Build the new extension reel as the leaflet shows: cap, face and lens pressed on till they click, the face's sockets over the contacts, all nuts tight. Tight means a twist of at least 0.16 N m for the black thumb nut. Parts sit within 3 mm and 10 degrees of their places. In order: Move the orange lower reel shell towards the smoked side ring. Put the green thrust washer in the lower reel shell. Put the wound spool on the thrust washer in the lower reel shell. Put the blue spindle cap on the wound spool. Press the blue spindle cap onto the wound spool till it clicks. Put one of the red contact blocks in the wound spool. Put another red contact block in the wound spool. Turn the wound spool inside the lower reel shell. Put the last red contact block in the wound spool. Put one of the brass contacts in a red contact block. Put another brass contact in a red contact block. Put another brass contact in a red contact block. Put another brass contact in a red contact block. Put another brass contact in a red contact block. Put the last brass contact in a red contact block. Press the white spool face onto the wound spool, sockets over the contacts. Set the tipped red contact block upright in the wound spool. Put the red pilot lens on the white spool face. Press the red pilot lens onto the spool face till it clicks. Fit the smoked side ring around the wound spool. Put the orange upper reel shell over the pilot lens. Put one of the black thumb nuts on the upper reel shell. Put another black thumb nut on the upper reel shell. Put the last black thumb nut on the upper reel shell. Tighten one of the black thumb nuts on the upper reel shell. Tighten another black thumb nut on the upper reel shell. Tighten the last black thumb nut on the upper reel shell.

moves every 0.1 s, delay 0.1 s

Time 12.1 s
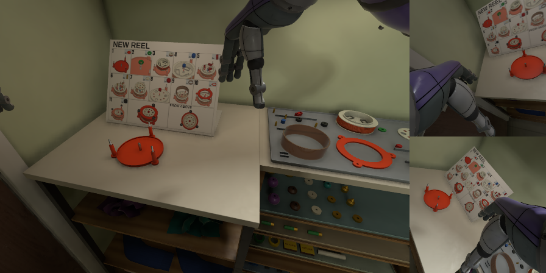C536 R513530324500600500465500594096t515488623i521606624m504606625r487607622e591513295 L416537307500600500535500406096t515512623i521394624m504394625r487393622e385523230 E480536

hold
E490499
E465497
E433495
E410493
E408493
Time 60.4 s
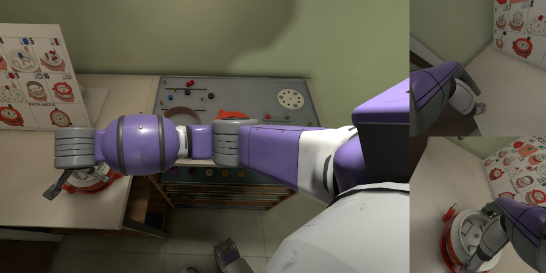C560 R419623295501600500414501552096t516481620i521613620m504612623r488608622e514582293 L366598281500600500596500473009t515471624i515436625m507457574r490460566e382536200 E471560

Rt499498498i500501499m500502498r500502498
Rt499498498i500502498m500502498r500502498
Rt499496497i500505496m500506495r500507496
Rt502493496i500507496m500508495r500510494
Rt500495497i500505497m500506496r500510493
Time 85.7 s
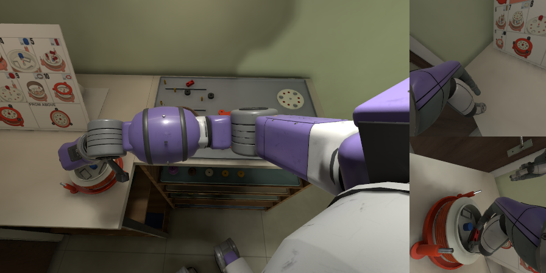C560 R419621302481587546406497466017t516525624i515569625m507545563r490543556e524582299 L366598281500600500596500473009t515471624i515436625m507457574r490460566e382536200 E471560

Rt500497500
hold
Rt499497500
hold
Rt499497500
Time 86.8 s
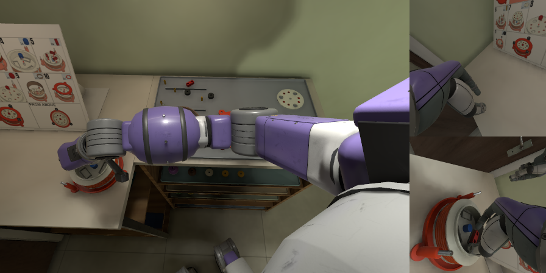C560 R419619302481587546406497466023t515520624i516571625m507545563r490543556e524581300 L366598281500600500596500473009t515471624i515436625m507457574r490460566e382536200 E471560

R504464509498504500500i499500500
R507467518496509501500t500501500i499500500m500499504r500498504
R510481526492517502500m500499506r500497506
R512493534489524503500t500501500i499501500m499500506r500497507e506502501
R514498537489526503500m499500506r500499505e507503500
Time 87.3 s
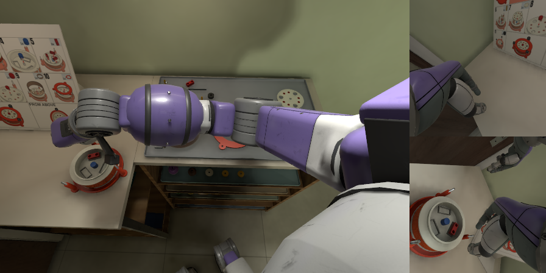C560 R423607312488591540401492488022t515521624i515571625m507544569r490540562e525579303 L366598281500600500596500473009t515471624i515436625m507457574r490460566e382536200 E471560

R515498539489526503500i500501500m500499505r500500504
R515497539489526503500
R515497541489526503500m500500502
R515497541489526503500
R516497540489526503500
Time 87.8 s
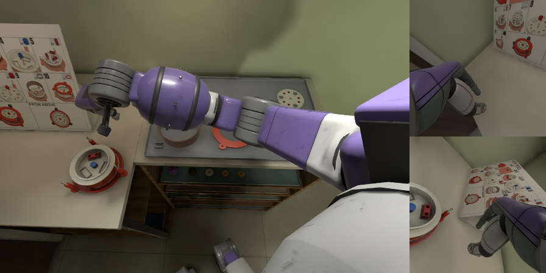C560 R431606332498597524407489535022t515521624i515572625m506543574r490540566e527579303 L366598281500600500596500473009t515471624i515436625m507457574r490460566e382536200 E471560

R516497540490526503500
R516498539490526503500
R516498537489525503500
R519499535491525504500
R522500530494526506500
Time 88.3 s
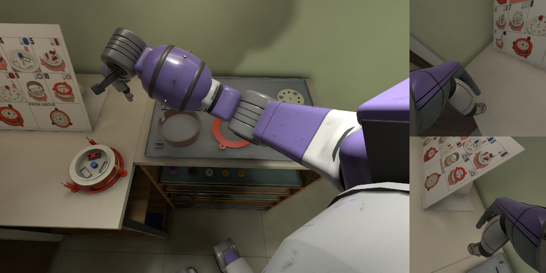C560 R440605351498600505433495574022t515521624i515572625m506543574r490540566e525577304 L366598281500600500596500473009t515471624i515436625m507457574r490460566e382536200 E471560

R525502524497527508500
R527503519500527509500e515511493
R529505515502526509500
R529505513502526509500
R529505513502527509500
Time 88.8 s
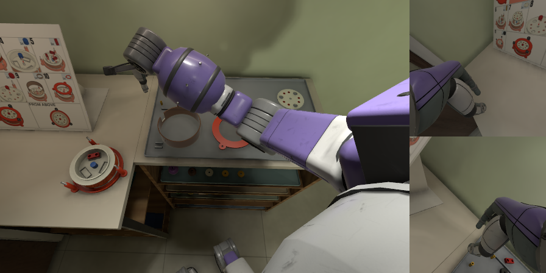C560 R453606361485599507476489596022t515521624i515572625m506543574r490540566e532583300 L366598281500600500596500473009t515471624i515436625m507457574r490460566e382536200 E471560

R528505512502526509500
R528506512502526509500
R529506512502527509500
R528505512502526509500
R529506512501527510500e504506492
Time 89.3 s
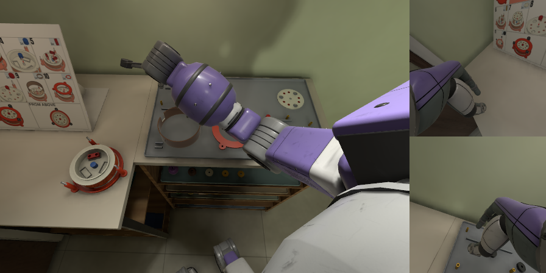C560 R468609368475595520524486596022t515521624i515572625m506543574r490540566e534589293 L366598281500600500596500473009t515471624i515436625m507457574r490460566e382536200 E471560

R529506512501527510500e507501499
R529506512502527509500e505500500
R527505512502526509500e499502497
R528506512502527509500e497502497
R525508511501524508500e500499502
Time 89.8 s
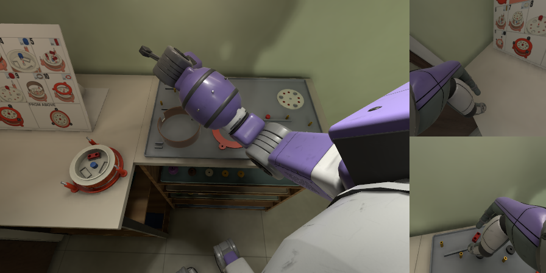C560 R482612374471589535567492574022t515521624i515572625m506543574r490540566e536590292 L366598281500600500596500473009t515471624i515436625m507457574r490460566e382536200 E471560

R520512509501519507500e502498503
R513512506501513504500
R506507502
hold
hold
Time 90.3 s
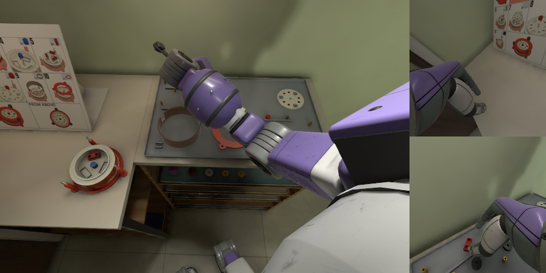C560 R488615377473587542581496559022t515521624i515572625m506543574r490540566e536589292 L366598281500600500596500473009t515471624i515436625m507457574r490460566e382536200 E471560

hold
R494510506500499501500t500502500i500499500
R490520512500498501500t500506499i500494499m500500499r500500499
R491522510t500501500i500499500m500500501r500500501e494496506
R496515505t500505499i500496499m500500499r500500499e500496505
R499513501t500498501i500502501m500500501r500500501e501498502
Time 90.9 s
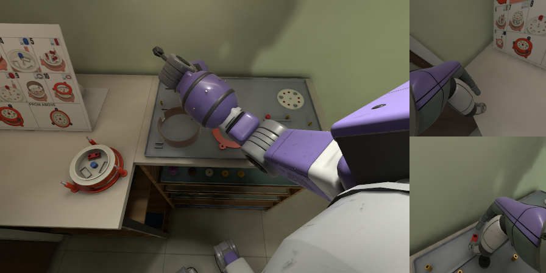C560 R485622380472587541580497560017t515524624i515570625m506543574r490540566e534588294 L366598281500600500596500473009t515471624i515436625m507457574r490460566e382536200 E471560

R500512500
R501509500
R502503500
R503500500
R503500500t499499500
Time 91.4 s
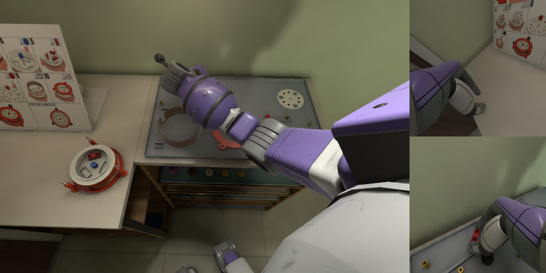C560 R486626381472586541580497560019t516523625i515572626m506543574r490540566e534588293 L366598281500600500596500473009t515471624i515436625m507457574r490460566e382536200 E471560

hold
Rt499498500
Rt498498499
hold
Rt499503500i500496500
Ri499495500
hold
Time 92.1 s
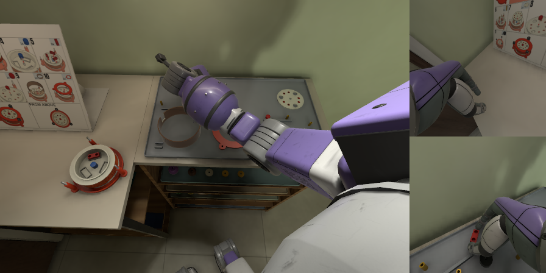C560 R486626381472587541580497560017t515524624i515569626m506543574r490540566e534588293 L366598281500600500596500473009t515471624i515436625m507457574r490460566e382536200 E471560

Rt500502500i500496499
Rt500506499i501493498m500500498r500500498
Rt500504499i501495499m500500497r500500497
R501499500t500506499i500495499m500500497
R501494500m500500497r500500497
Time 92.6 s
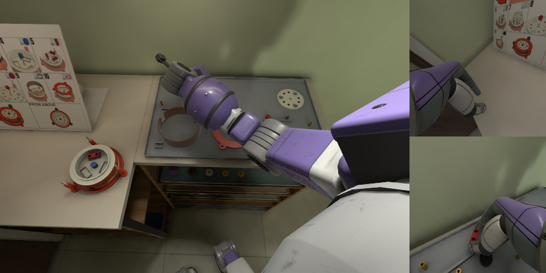C560 R486626381472587541580497560015t515525624i515567625m506543572r490540564e534588293 L366598281500600500596500473009t515471624i515436625m507457574r490460566e382536200 E471560

R500485499m500500497r500500497
R495469495i501495499m500500497
R489459490500497500500r500501498
R478466480500488500500m500501498e504501500
R470482471499479500500t501507499i501494499r500501499e511505496
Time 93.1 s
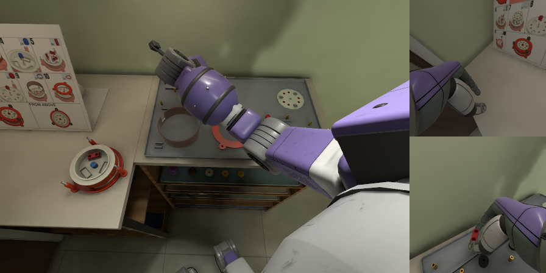C560 R482612377469586540576497565015t515525624i515567625m507544568r490541560e535588294 L366598281500600500596500473009t515471624i515436625m507457574r490460566e382536200 E471560

R463493462499473500500t501508498i501493498m500501498r500501498e512508492
R459493459500472500500i501492498m500500498e508507491
R455493456500472500500m500500498r500501498e504505492
R454492455500472500500t501508498i501491498m500500498r500501498e501503495
R455493455500472500500e499501497
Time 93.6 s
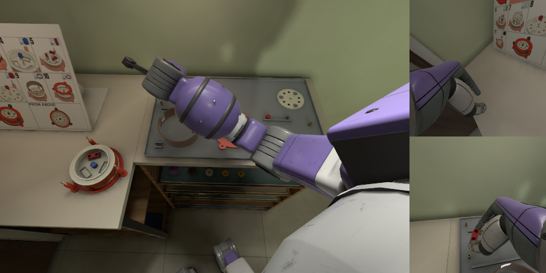C560 R461608355455587521537497593015t515526624i515566625m507544564r490543557e538591290 L366598281500600500596500473009t515471624i515436625m507457574r490460566e382536200 E471560

R456494455499471500500
R459496453499471501500
R464499453499471501500
R466500451500471501500e500500502
R467501450500471500500e498498504
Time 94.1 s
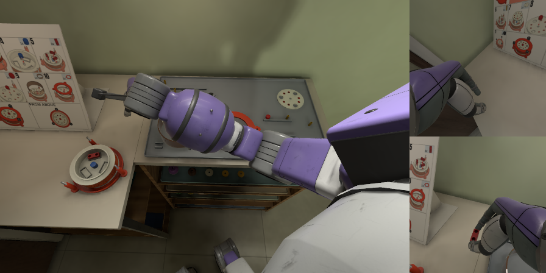C560 R440606330450587496487497599015t516526624i515566625m507544564r490543556e537591289 L366598281500600500596500473009t515471624i515436625m507457574r490460566e382536200 E471560

R467502450499471500500e494497504
R466501450499471501500e490495504
R467502450499471501500e486495505
R468502450499472500500e482494506
R471504455499475500500
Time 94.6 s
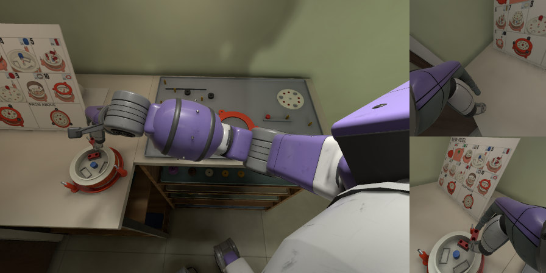C560 R424607303459587472441497581015t516526624i515566625m507544564r490543556e531589291 L366598281500600500596500473009t515471624i515436625m507457574r490460566e382536200 E471560

R475506463500478501500
R485506479500487501500
R494503492
hold
R500500501499500500500
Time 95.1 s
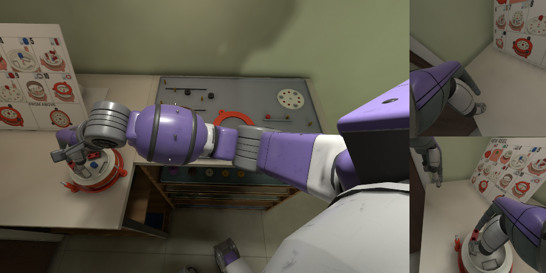C560 R417609292464587465426497567015t516526624i515566625m507544564r490543556e526588292 L366598281500600500596500473009t515471624i515436625m507457574r490460566e382536200 E471560

hold
hold
R500506501502501499500
R500513502503502499500
R500517501502502499500
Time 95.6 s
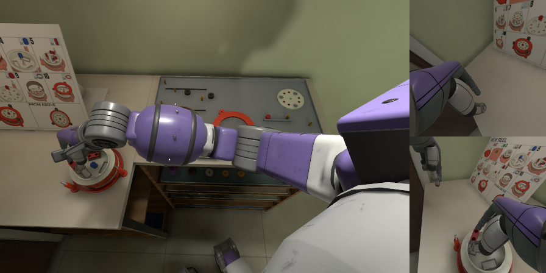C560 R417611293465587466426496568015t516526624i515566625m507544564r490543556e526588291 L366598281500600500596500473009t515471624i515436625m507457574r490460566e382536200 E471560

R500519500
R500519500
R500519500
R500514500
R500509500
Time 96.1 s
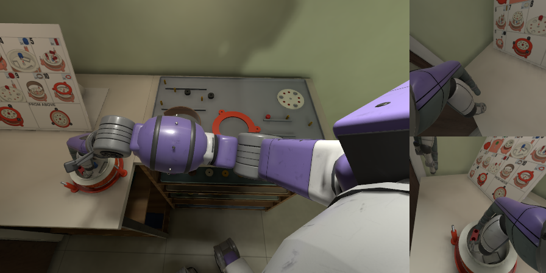C560 R417620293465588467427497568015t516526624i515566625m507544564r490543556e527590288 L366598281500600500596500473009t515471624i515436625m507457574r490460566e382536200 E471560

R500504500
R500502500
hold
hold
Rt500504499i501496499
Rt499500500i500499500
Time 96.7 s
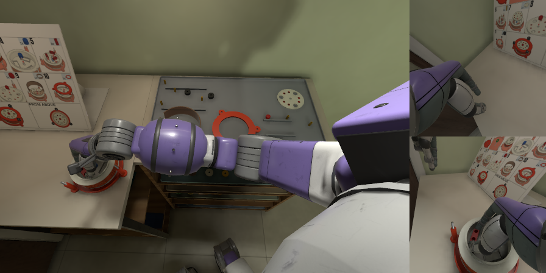C560 R417621293465588467427496568015t516525624i515566625m507544564r490543556e527590288 L366598281500600500596500473009t515471624i515436625m507457574r490460566e382536200 E471560

Rt500499500i500501500
Rt500498500i500502500
Rt500498500i500502500
hold
hold
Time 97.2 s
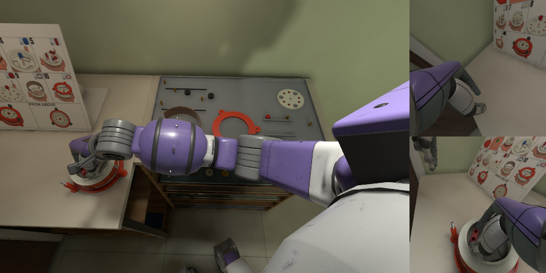C560 R417621293465588467427496568018t516523624i515568625m507544564r490543556e527590288 L366598281500600500596500473009t515471624i515436625m507457574r490460566e382536200 E471560

Rt500498500i500501500
hold
Ri500502500
hold
R500495500
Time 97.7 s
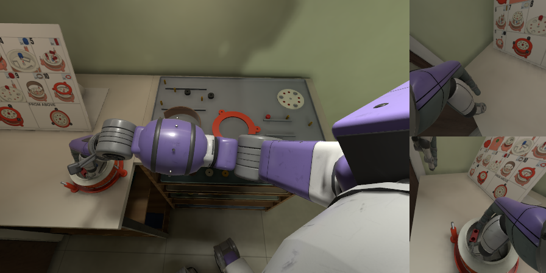C560 R417621293465588467427496568020t516522624i515570625m507544564r490543556e527590288 L366598281500600500596500473009t515471624i515436625m507457574r490460566e382536200 E471560

R500486500
R503476499501499498500
R509469498503498494500i500499500e496489515
R510474497503498493500t500501500i499500500m500499504r500499503
R506485498502498495500i500501500m500500506r500498506
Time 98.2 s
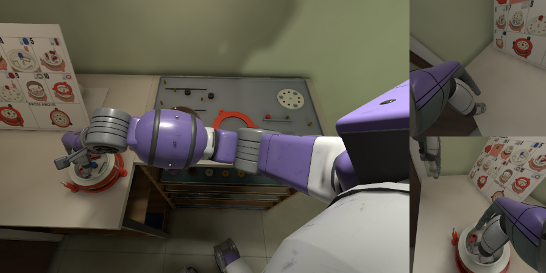C560 R420610292470591470426498567020t516522624i515570625m507544565r490543557e526587293 L366598281500600500596500473009t515471624i515436625m507457574r490460566e382536200 E471560

Ri500501500m500500506r500498507
Rm500500502r500499505
Rt499500500m500500502r500499504
R506498498502499495500t499494500i500506500m500500502
R518495494505496487500t499488500i500511500
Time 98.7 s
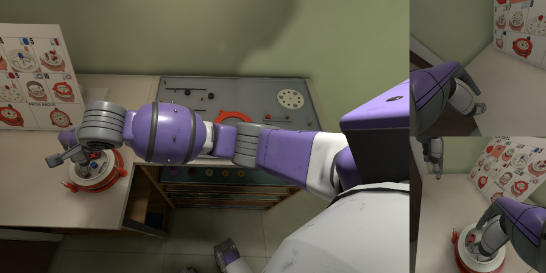C560 R422609292475592470425501566022t515521624i515573625m507544571r490540566e525586294 L366598281500600500596500473009t515471624i515436625m507457574r490460566e382536200 E471560

R526494491508493480500t500484500i500516500m500500502
R530495490510492477500t500483500i500517500m500500503
R529501489510492478500t500482500i500517500
R525510491509493481500t500485500i500514499
R519513494507495486500
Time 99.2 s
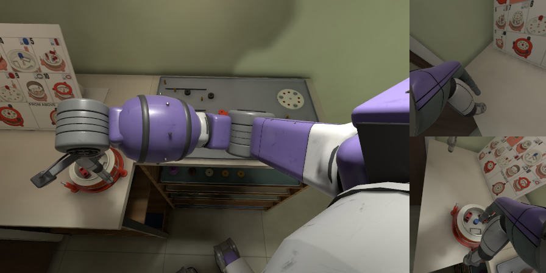C560 R437609287511598485420518558063t515494624i515600625m507544574r490540566e521581298 L366598281500600500596500473009t515471624i515436625m507457574r490460566e382536200 E471560

hold
hold
R500500500
hold
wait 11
R500509499
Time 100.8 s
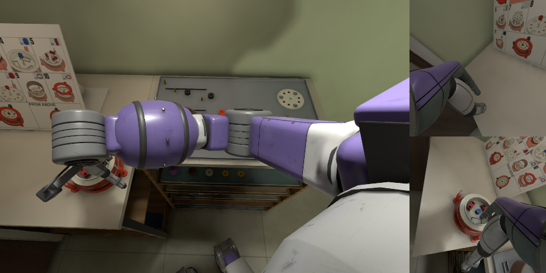C560 R439611287517598488420521557067t515491624i515602625m507544575r490540566e520581298 L366598281500600500596500473009t515471624i515436625m507457574r490460566e382536200 E471560

R501518499
R501519499
R500513500
R500508500
R500506499
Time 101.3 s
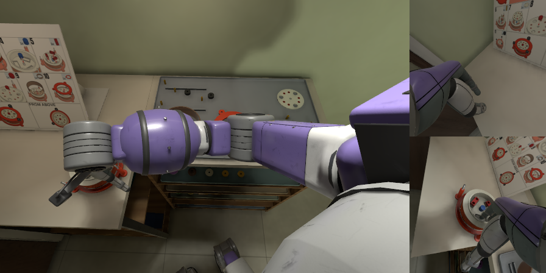C560 R439618287517598488420521557067t515491624i515602625m507544575r490540566e522583296 L366598281500600500596500473009t515471624i515436625m507457574r490460566e382536200 E471560

R497503494e496499499
R493501488
R491499489
R491500492i501500500
R490500495
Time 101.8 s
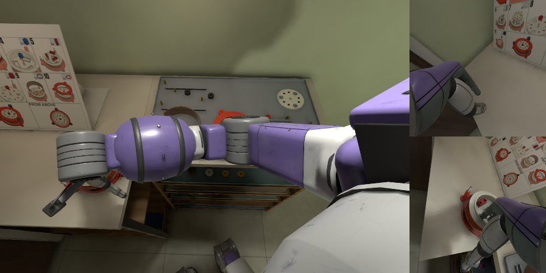C560 R436619283517598488420521557067t515491624i515602625m507544575r490540566e519583295 L366598281500600500596500473009t515471624i515436625m507457574r490460566e382536200 E471560

R490500496
R489500498
R489500500
R489500501
R490500502
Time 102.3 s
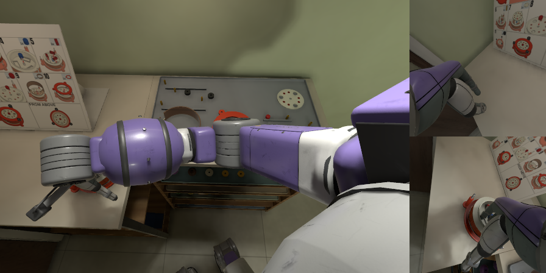C560 R431619282517598488420521557067t515491624i515602625m507544575r490540566e514582293 L366598281500600500596500473009t515471624i515436625m507457574r490460566e382536200 E471560

R490500504
R490500506
R492500508
R493500508
Ri499500500
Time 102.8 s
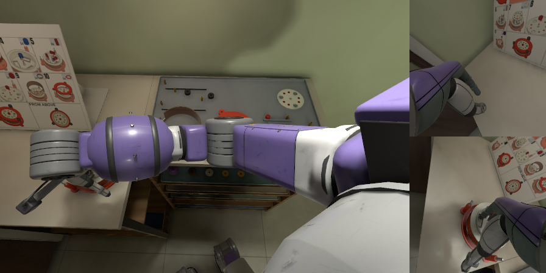C560 R426619285517598488420521557067t515491624i515602625m507544575r490540566e511580293 L366598281500600500596500473009t515471624i515436625m507457574r490460566e382536200 E471560

hold
R500497500
R500492500
R500483500
R500478500
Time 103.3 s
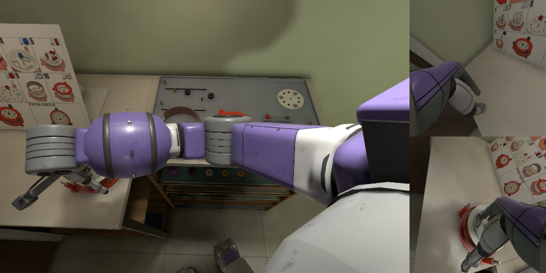C560 R426616285517598488420521557067t515491624i514602625m507544575r490540566e510579294 L366598281500600500596500473009t515471624i515436625m507457574r490460566e382536200 E471560

R500484500
hold
hold
hold
R505492517499498501500t500506500i500493500
R510485534497494504500t500512500i500487500e519491523
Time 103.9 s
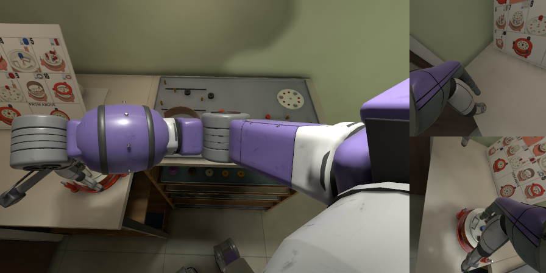C560 R426611285517598488420521557066t515492624i514601625m507544575r490540566e510578295 L366598281500600500596500473009t515471624i515436625m507457574r490460566e382536200 E471560

R515486550495491506500t500512500i500488500
R517494557494490506500t500511500i501488500
R518498561494489506500t500512500i501487500
R518498560494489507500t500513500i500488500
R518498560494489508500t500511500i500493500
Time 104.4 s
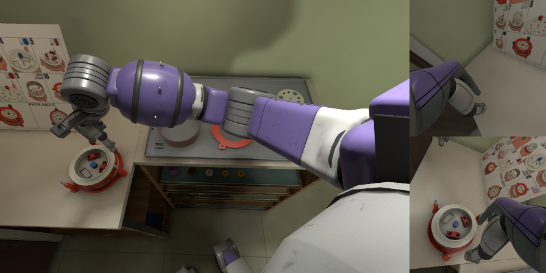C560 R433607312510598481410517541036t515511625i515579625m507544575r490540566e525573308 L366598281500600500596500473009t515471624i515436625m507457574r490460566e382536200 E471560

R520498560494489508500t500508500i500496500
R528499554494491507500t500502500i500495500
R538500542495495507500t502518496i503478495m500500497r500501498
R550502521496503506500t500502500i500499500m499500500r501500500
R558504501497510505500r500500501
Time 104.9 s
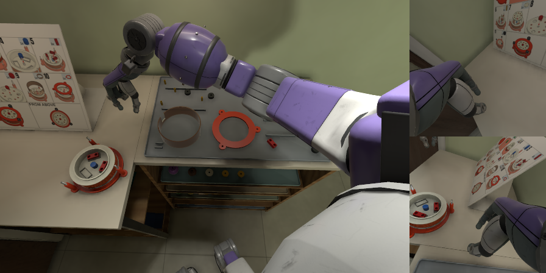C560 R448606338500596472404508527010t516528623i517561623m507544573r490540565e540570313 L366598281500600500596500473009t515471624i515436625m507457574r490460566e382536200 E471560

R562504491498513504500i498510502m500500501r500500501
R564504489498513504500
R562504488497513504500
R561505488497512503500
R561504488497512503500e567480474
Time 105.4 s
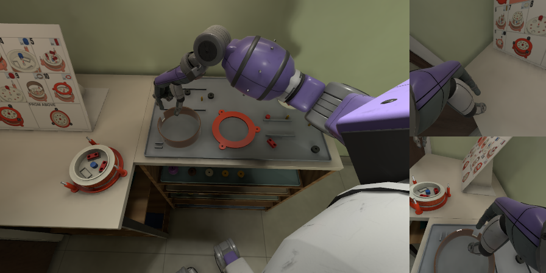C560 R479608333486594470412502547021t515522625i515571625m506544574r490540566e576573302 L366598281500600500596500473009t515471624i515436625m507457574r490460566e382536200 E471560

R562504489497512504500
R563504489497512504500
R561505489497512504500
R554504490497511503500e544430487
R546503491497509502500e528415503
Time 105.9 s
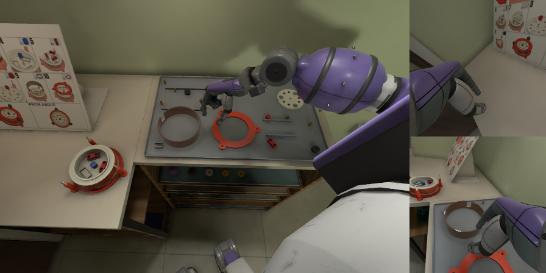C560 R509610328473592471424498565021t515522625i515571625m506544574r490540566e606549289 L366598281500600500596500473009t515471624i515436625m507457574r490460566e382536200 E471560

R539502491498507503500e507408518
R531503494498506502500e497430518
R525502499499505501500e498463505 Le500500500
R521501499499504501500e504486493 Le500502500
R520501498500504501500e508494488 Le500503500
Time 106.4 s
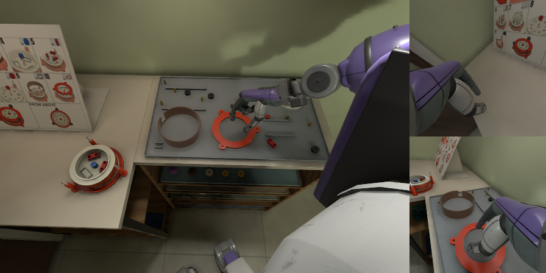C560 R526611325467590471432498573021t515522625i515571625m506544574r490540566e608520293 L366598281500600500596500473009t515471624i515436625m507457574r490460566e382536200 E471560

R520501496499504501500e509496486 Le500501499
R519502496499504501500e508498486
R521502496499504501500e509497484
R526502495499505501500e511498479
R530502494499506502500e512500474
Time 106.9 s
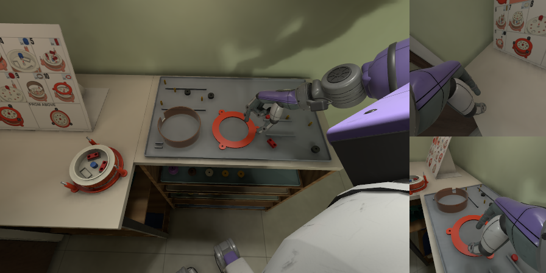C560 R536611323463589473437497578021t515522625i515571625m506544574r490540566e613518285 L366598281500600500596500473009t515471624i515436625m507457574r490460566e382536200 E471560

R530502494499506502500e512502473
R531505493499506502500e512507470
R534509493498506502500e511512469
R531512494498506502500
R518508496
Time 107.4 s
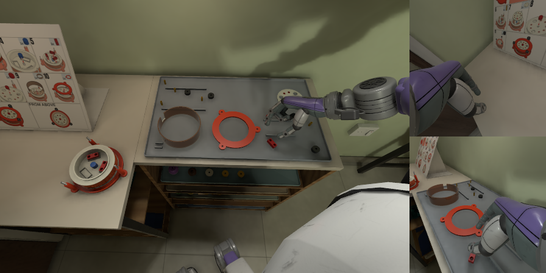C560 R552614320457587476447497584021t515522625i515571625m506544574r490540566e619522270 L366598281500600500596500473009t515471624i515436625m507457574r490460566e382536200 E471560

hold
R500500500500500500500
hold
R500500500
R497504499
